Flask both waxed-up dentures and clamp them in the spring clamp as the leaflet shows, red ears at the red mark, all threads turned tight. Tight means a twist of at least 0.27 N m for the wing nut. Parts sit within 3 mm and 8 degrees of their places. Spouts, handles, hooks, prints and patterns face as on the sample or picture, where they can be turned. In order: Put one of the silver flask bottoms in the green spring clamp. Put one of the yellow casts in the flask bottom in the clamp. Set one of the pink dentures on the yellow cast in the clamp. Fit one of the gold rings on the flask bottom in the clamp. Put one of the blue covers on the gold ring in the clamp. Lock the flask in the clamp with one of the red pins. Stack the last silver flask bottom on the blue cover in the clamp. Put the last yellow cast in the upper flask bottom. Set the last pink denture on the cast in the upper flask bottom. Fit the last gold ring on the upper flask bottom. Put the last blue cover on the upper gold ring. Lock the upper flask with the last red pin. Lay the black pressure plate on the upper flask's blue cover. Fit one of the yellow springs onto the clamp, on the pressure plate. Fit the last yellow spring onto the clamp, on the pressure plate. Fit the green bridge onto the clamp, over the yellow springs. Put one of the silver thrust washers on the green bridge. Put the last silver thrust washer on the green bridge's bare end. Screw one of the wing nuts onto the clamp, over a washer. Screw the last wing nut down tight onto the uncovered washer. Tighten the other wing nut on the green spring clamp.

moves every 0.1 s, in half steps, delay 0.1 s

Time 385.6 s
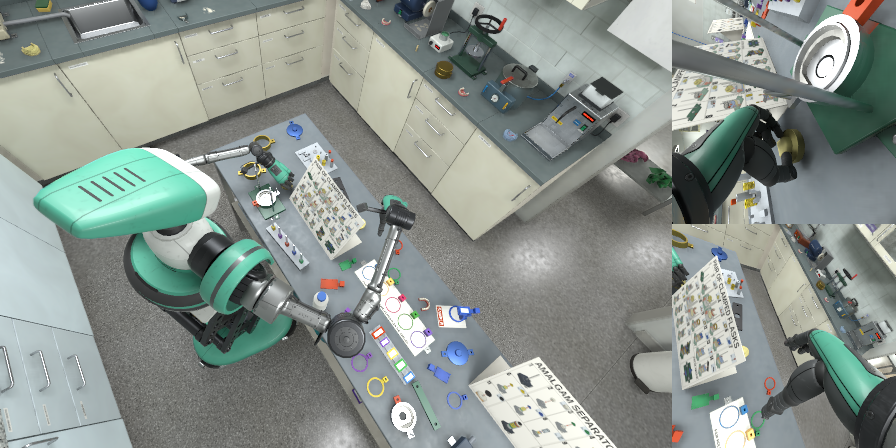C562 R563722376500600499521501598096t515488623i521606624m504606625r487607622l472604602e529705281 L475800458537589528438501579013t517473606i517435608m506457575r490460566l479461559e370747431

L500500500t500498499i500503499m500500499r500500499
Lt500493497i501507496m500500497r500500497l500500498
Lt501489495i502510494
Li502511494m500500497r500500497l501500497
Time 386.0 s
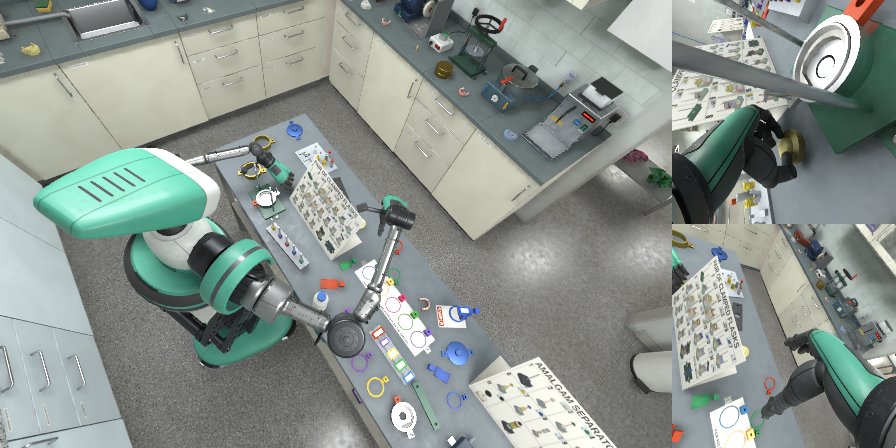C562 R563722376500600500521501598096t515488623i521606624m504606625r487607622l472604602e529705281 L475800458537589528438501579012t517473607i517435608m506457574r490460565l479461559e370747431

Lt501488495i503513494m500500497r500500497
Lm500500497l501499498
Li502513494m500500497r500500497l500500498
hold
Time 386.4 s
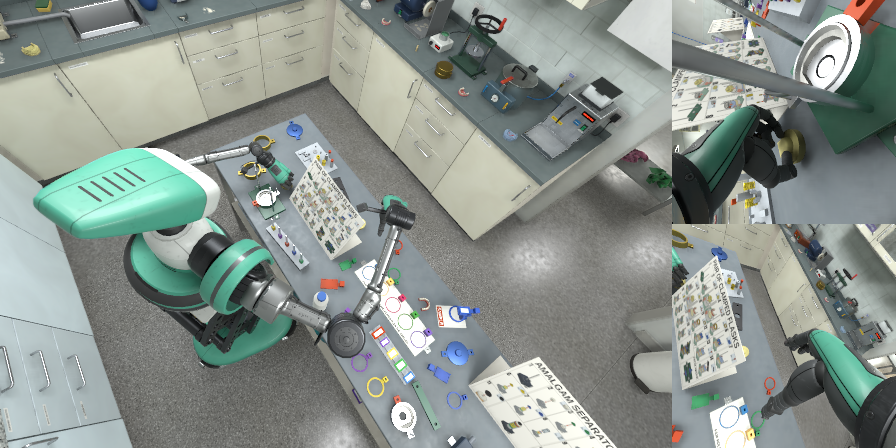C562 R563722376500600499521501598096t515488623i521606624m504606625r487607622l472604602e529705281 L475800458537589528438501579012t518473607i519435608m506456570r490460562l479461556e370747431

L500498500m500500497r500499497l500500498
L500480500
L500456500m500500497r500499497l500499498
L500420500
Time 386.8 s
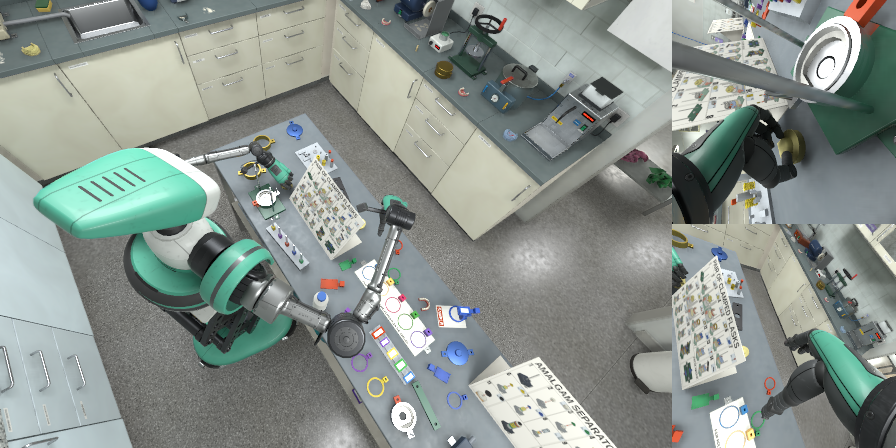C562 R563722376500600499521501598096t515488623i521606624m504606625r487607622l472604602e529705281 L475797458536589528438501579012t518473607i517435608m506456566r490459558l479460553e369746432

L498392498m500499498r500499498
L491374489500498500500m500499498l500499499e478460529
L480372475
L463380456r499498499l500499499
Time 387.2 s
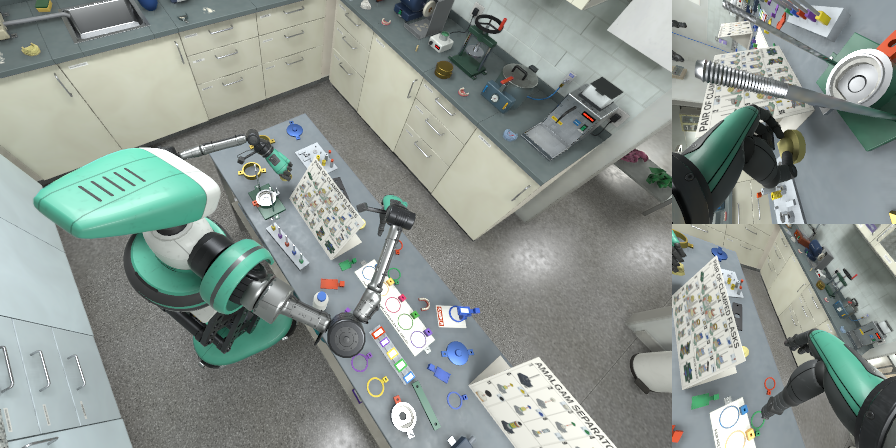C562 R563722376500600499521501598096t515488623i521606624m504606625r487607622l472604602e529705281 L474779457536589528438501578013t518473607i517435608m506456564r490458556l478459552e367741436

L448392437
L435410422498500502500
L429434415
L441502428498498502500
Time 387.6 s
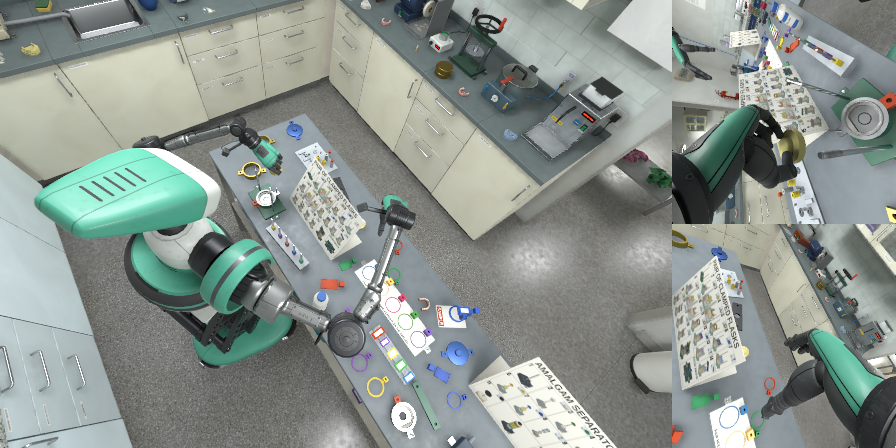C562 R563722376500600500521501598096t515488623i521606624m504606625r487607622l472604602e529705281 L462754443536589528437500578013t518473607i517435608m506455563r489457556l478458551e352733438

L457572447
L478616473496500502500
L491622491
L498608500
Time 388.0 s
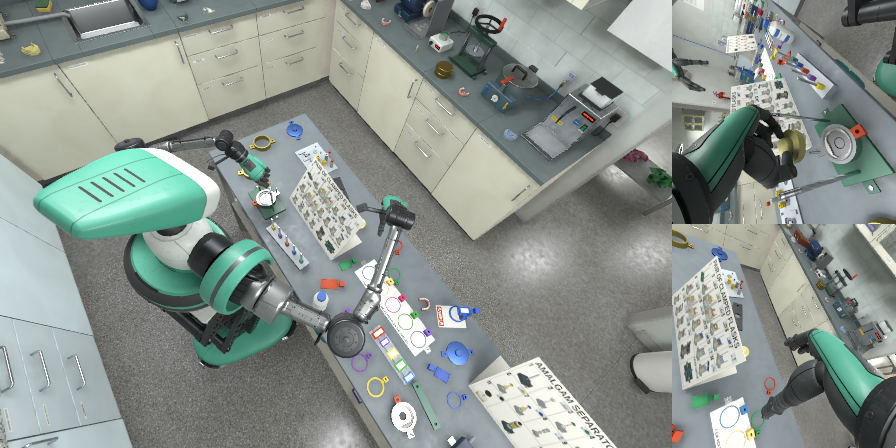C562 R562722376500600500521500598096t515488623i521606624m504606625r487607622l472604602e529705281 L455769433535590527437501577013t518473607i517435608m506455563r489457556l478458551e343737432

L500586500
L500560498
L498538498
L498518500
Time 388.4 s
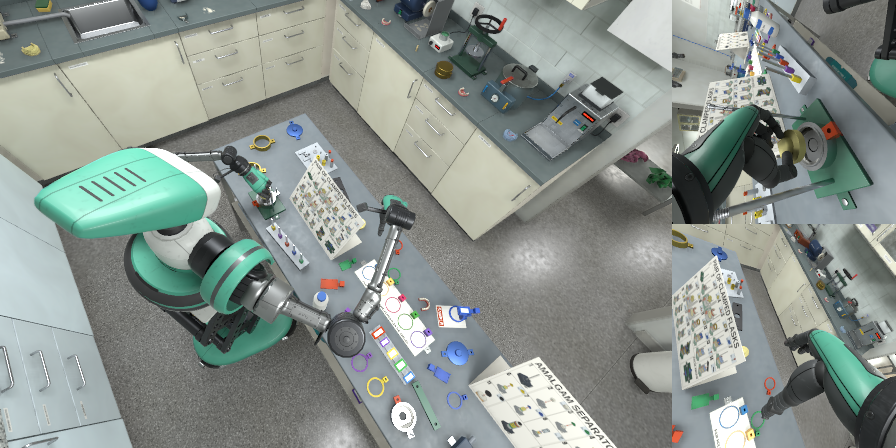C562 R563722376500600499521501598096t515488623i521606624m504606625r487607622l472604602e529705281 L455785433535590527437501577013t518473607i517435608m506455563r489457556l478458551e343740429

hold
hold
hold
L500500500
L500506500500500502500
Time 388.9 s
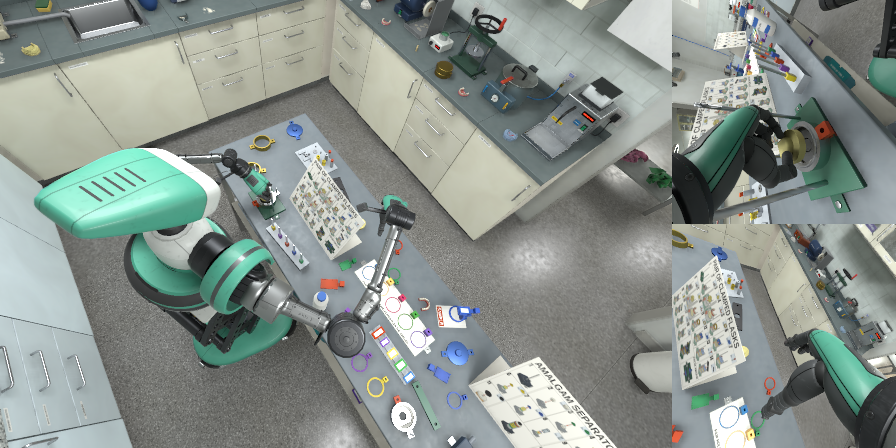C562 R563722376500600499521501598096t515488623i521606624m504606625r487607622l472604602e529705281 L455787434535590527437501577013t518473607i517435608m506455563r489457556l478458551e343741429

L500510500
L502510500
L502510500500500502500
L500512500t499488494i503513493
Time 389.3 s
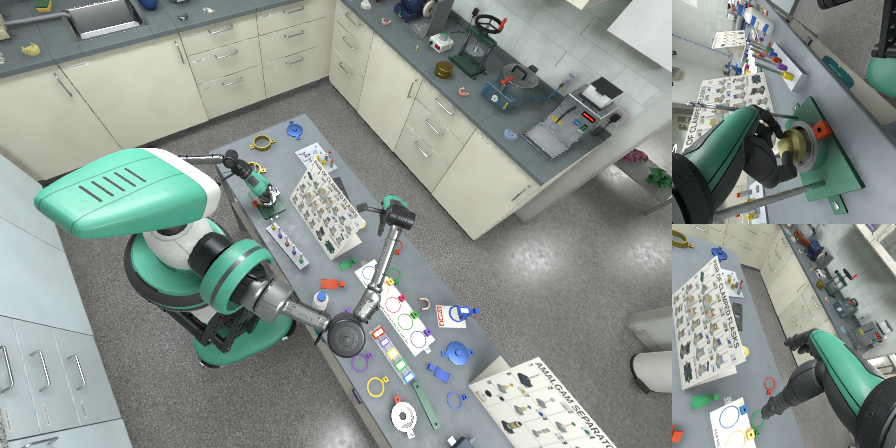C562 R563722376500600499521501598096t515488623i521606624m504606625r487607622l472604602e529705281 L455789434534590527437501577013t518473607i517435608m506455563r489457556l478458551e344742428

L498512500
L498512500
L500510500
L500510500
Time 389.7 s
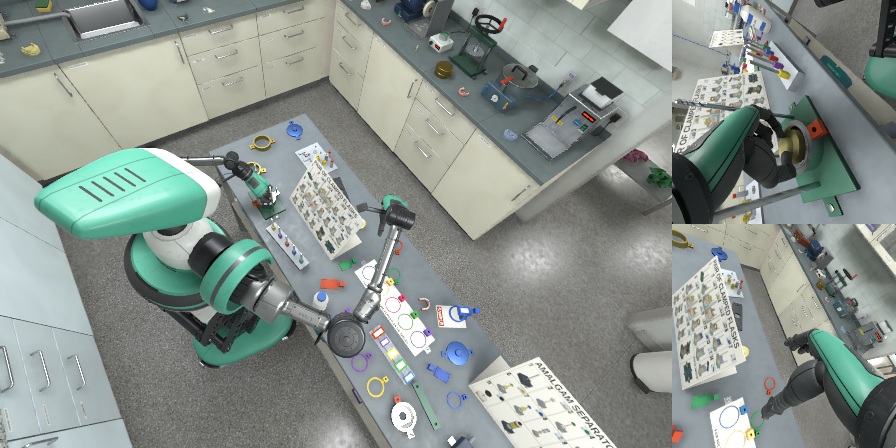C562 R563722376500600499521501598096t515488623i521606624m504606625r487607622l472604602e529705281 L455792434533590527437500577013t517473607i519435608m506455563r489457556l478458551e344742428

L500510500
L500512500
L500512500
L500498500
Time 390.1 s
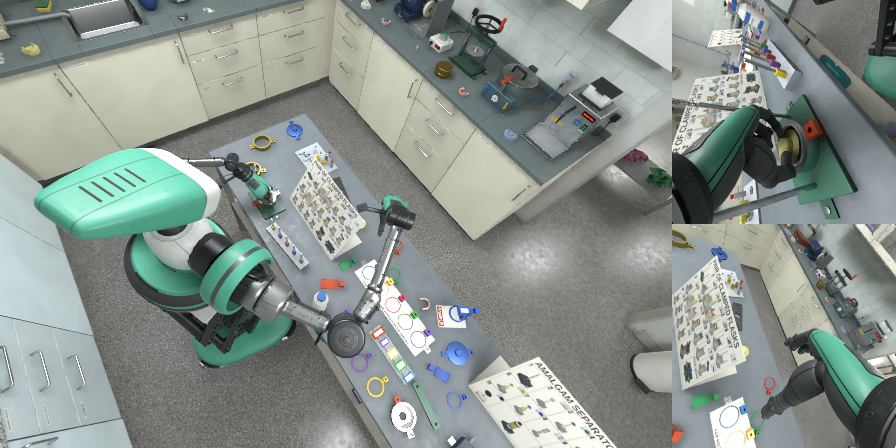C562 R563722376500600500521500598096t515488623i521606624m504606625r487607622l472604602e529705281 L455794434533590527437500577013t517473607i519435608m506455563r489457556l478458551e344743428

hold
hold
hold
hold
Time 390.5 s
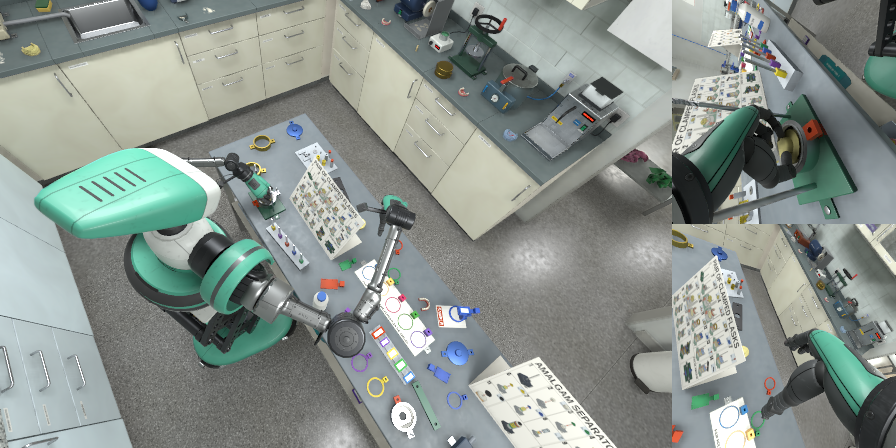C562 R563722376500600499521501598096t515488623i521606624m504606625r487607622l472604602e529705281 L455794434533590527437500577013t517473607i519435608m506455563r489457556l478458551e344743428

hold
hold
Ri499500500m500496500
Ri498500500m500476497r500484501l500495502
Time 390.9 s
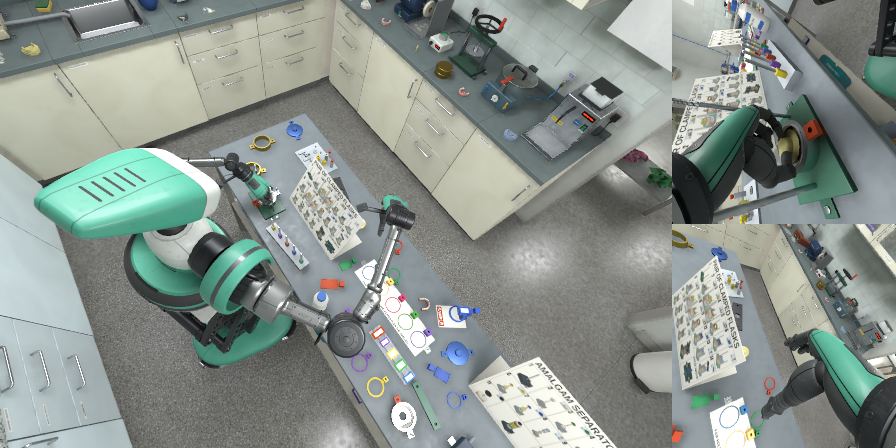C562 R563722376500600499521501598096t515488623i521606624m504606625r487607622l472604602e529705281 L455793434533590527437500577013t517473607i519435608m506455563r489457556l478458551e344743428

Ri496500500m501450480r500456492l502471507
Ri495500500m502446456r502438465l506442491 Lt501488495
Rm502467457r503453448l507442463
Rm501488475r502480458l505469455
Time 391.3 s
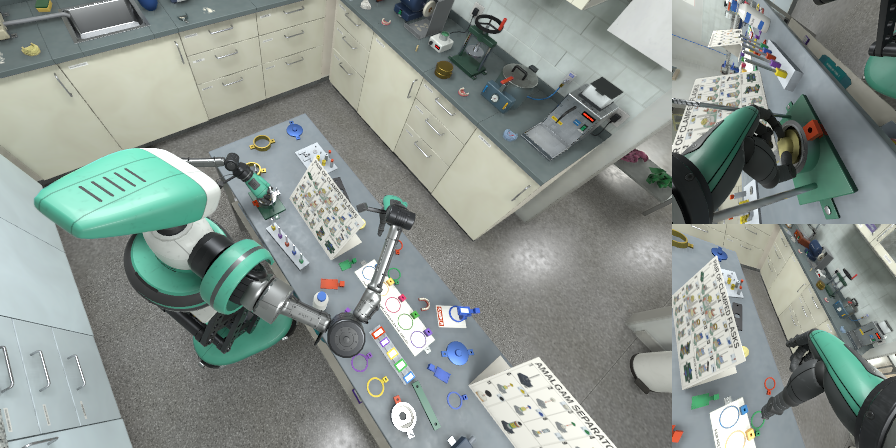C562 R563722376500600499521501598074t515488623i516605624m505549593r489549600l476556603e529705281 L455793434533590527437500577013t517473607i519435608m506455563r489457556l478458551e344743428

Rr501497481l501493468
Rm500499495l500500490
Rr500500498l501500498 L498500500t501490496i501511495
Rr500500498l501500498 Lt500496498i500505498
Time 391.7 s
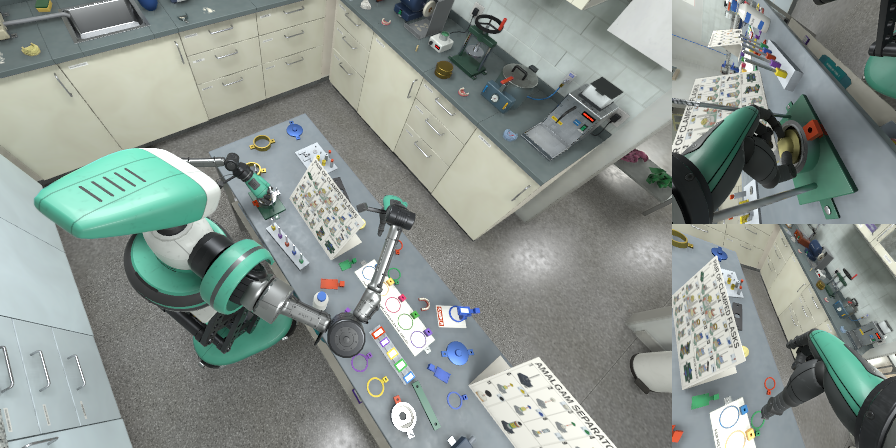C562 R563722376500600499521501598071t515488623i515604624m506544576r490539570l479538562e529705281 L455793434533590527437500577013t517473607i519435608m506455563r489457556l478458551e344743428

Rr500500498 Lt500501500i500499500
Rr500500498l500500498 L500498500
Lt499502500i500498500
Rr500501499l500501499 Lt499504500i499495500m500501503r500501502l500501501
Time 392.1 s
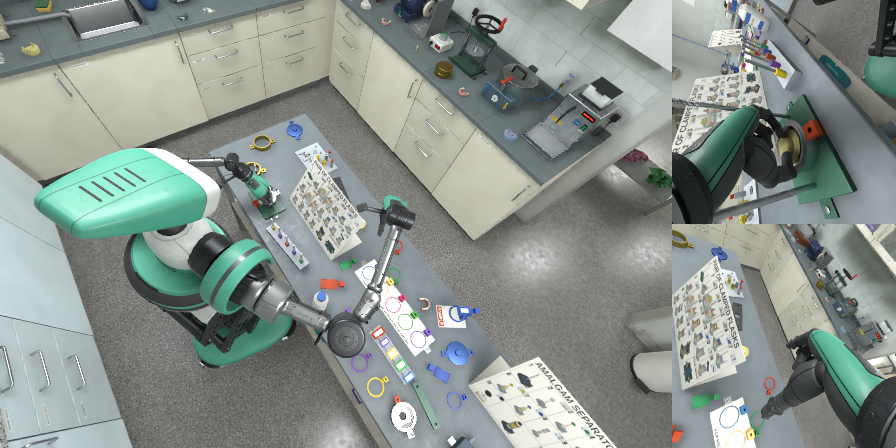C562 R563722376500600499521501598071t515488623i515604624m506544575r490539567l479538560e529705281 L455793434533590527437500577014t517473607i519434608m506455563r489457556l478458551e344743428

Lt500502500m500501506r501504504l501503503
Lt500501499m500500506r500501505l500501504
Lm500500506r500501503l501501503
Li499500499m500500505r500499504l500499504
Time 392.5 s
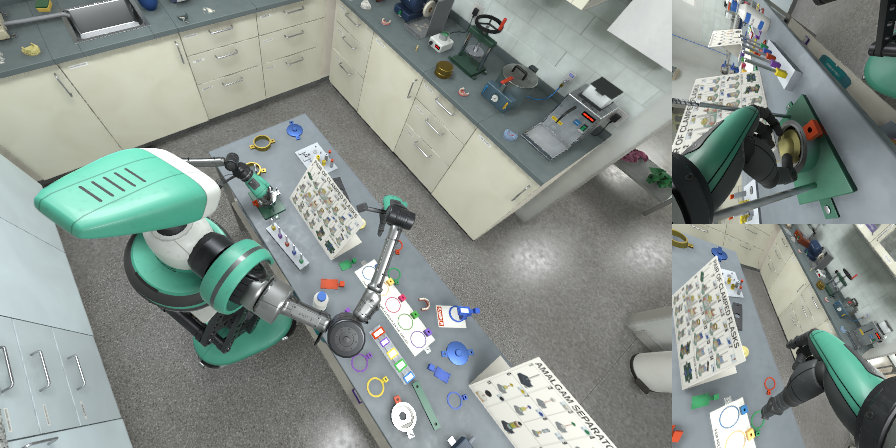C562 R563722376500600499521501598071t515488623i515604624m506544575r490540566l479539560e529705281 L455793434533590527437500577018t517476607i518430608m506456569r490459560l478460554e344743428

Rt500502501i500498501 L500498500m500500504r500500504l501501504
R506506494500508500500t500507501i500493501 L500484500l501501504
R515516485500520502500t500512501i500488501 L500462500500498500500r500500502
R530532472502540504500t500514501i500488500 L500430500498486502500m500500501
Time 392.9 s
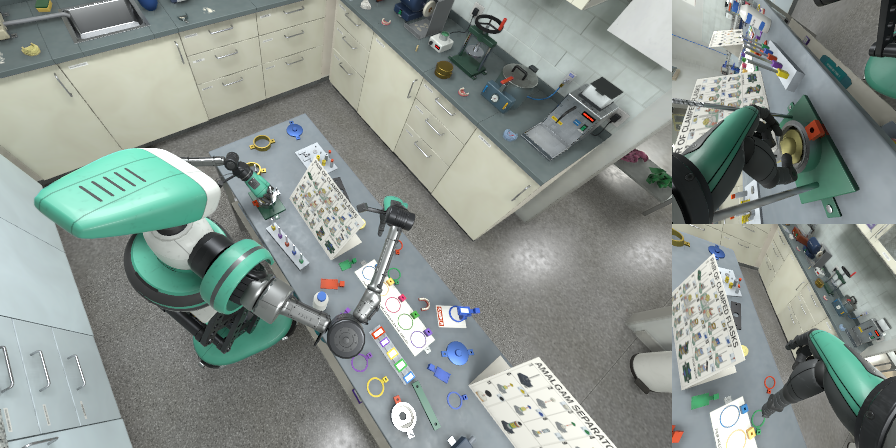C562 R564723375499600499527501596061t515493624i515596626m506544575r490540566l479539560e528702279 L455790434533590527436500577018t517476606i517430607m506456573r490459564l479461559e344742428

R541546461504556504500i500490500 L500400498494476506500r500501501
R549556451504566504500i500496500 L500378502492466507500r500501501
R553560447504572504500t500503498i500497500 L498368506490458507500
R557564448506574504500t500499500i500496500 L482372523487452509500i499499501
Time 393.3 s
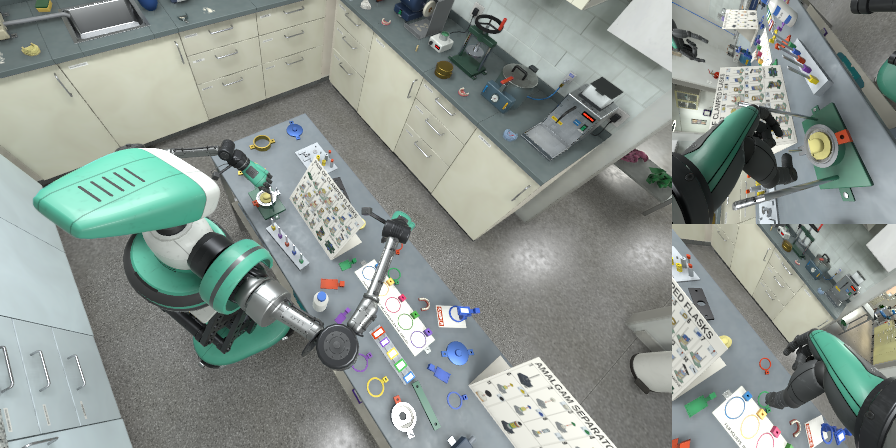C562 R572733367497600502561501579046t515504625i515587626m506544575r490540566l479539560e522688271 L454771434525593528424501564018t517476606i517431607m506456574r490460566l479461559e343738431

R557564448506574502500t500513500i501482499m500500498r500500498l500500498 L463382546487448509500
R553562447506574502500t500503500i499500500m500499500r499500500l500499500 L444398565486448507500
R551560449506576502500r499500500l500500501 L431414576486450505500
R551562449506576502500m500500501r500500501l500500501 L420426585486454505500i500500499
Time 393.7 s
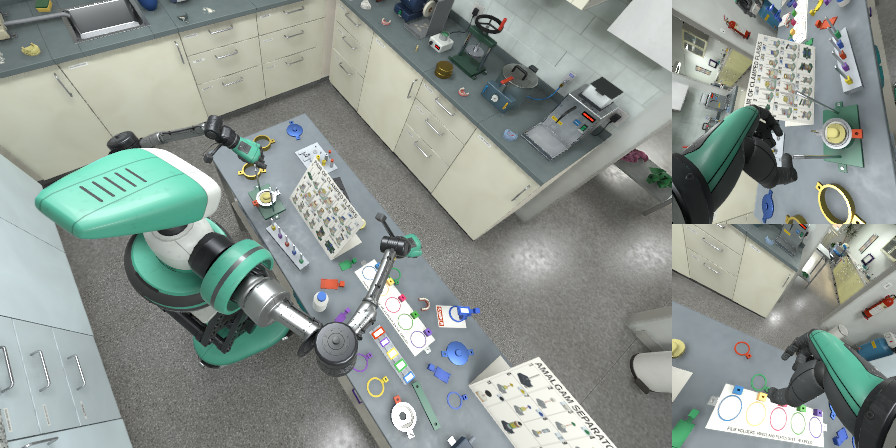C562 R584746356497600508593500538035t515511625i515579626m506543574r490540566l479539559e520682270 L445748444510596525406501533018t517476606i517430608m506456574r490460566l479461559e341729435

R555564447504576500500i500503500 L418436589486456503500
R555564447504576498500 L418442591486456501500
R555564447504576498500 L416444591486456501500
R555564449506576498500 L414444593486456501500
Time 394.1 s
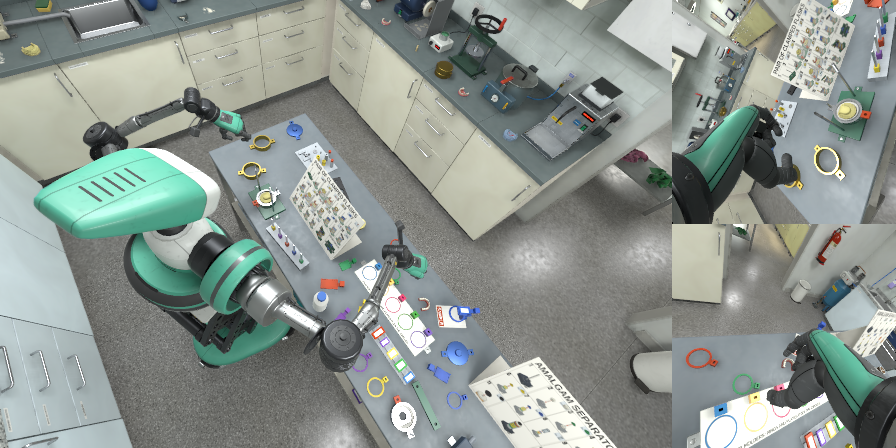C562 R595759346502599512599500485041t515508625i515585626m506544575r490540566l479539560e523689272 L428735462502599517400501502018t517476606i517430607m506456574r490460566l479461559e330717433

R555564449506576498500 L414446593488456499500
R553564449504576496500 L416448591488456497500
R553566447502576496500 L418454585488458497500
R551568449502574496500 L427466575488460497500
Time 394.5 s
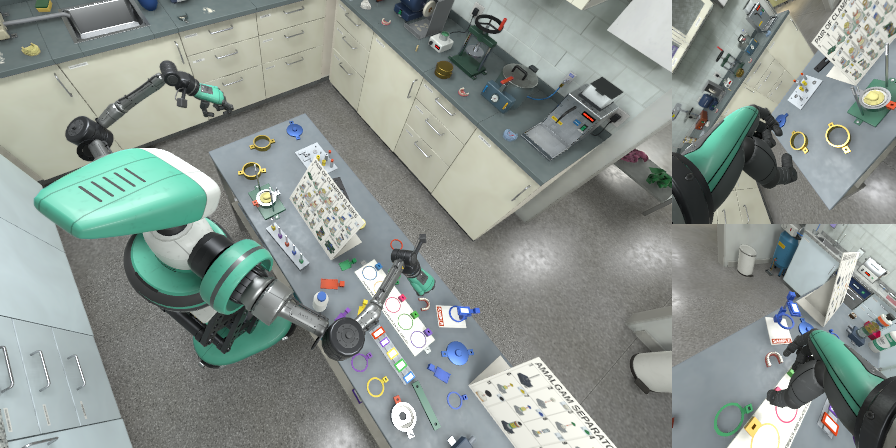C562 R608774333512599512573500432041t515508625i515585626m506544575r490540566l479539560e527714281 L408723483499600506406501467018t517476606i517430607m506456574r490460566l479461559e322707429

R549570453502572496500 L442482562490464497500
R541568461502564496500 L463502538494474498500
R532564470502552496500 L485518515496484500500
R519552481500532498500 L498520502
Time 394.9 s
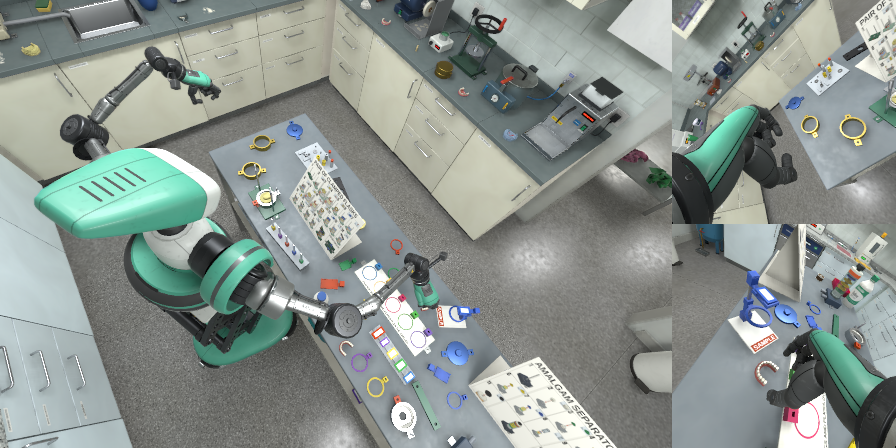C562 R618787324519598507536500407041t515508625i515585626m506544575r490540566l479539560e529728297 L400722491501600500414501449018t517476606i517430607m506456574r490460566l479461559e321705428

R506540494500516500500 L502510498500498500500
R500522500
R498508502
hold
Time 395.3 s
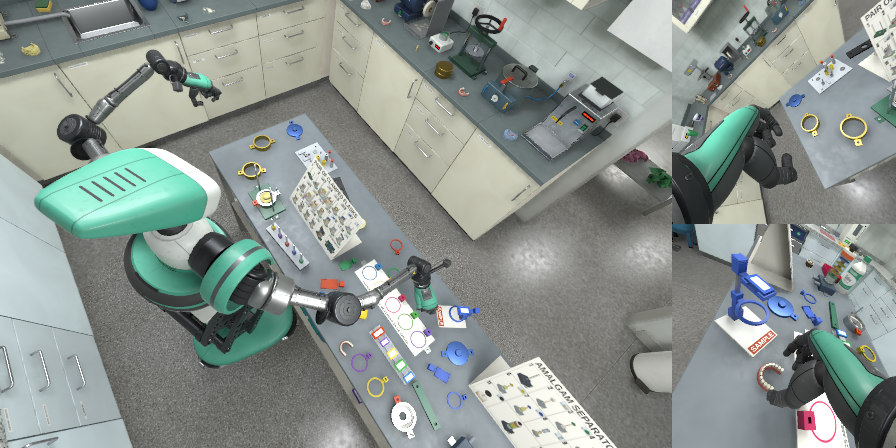C562 R619792323520598506530500404041t515508625i515585626m506544575r490540566l479539560e529730302 L400723491501600500415501448018t517476606i517430607m506456574r490460566l479461559e320704427

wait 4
R500500500
L500500500
hold
hold
R502516502
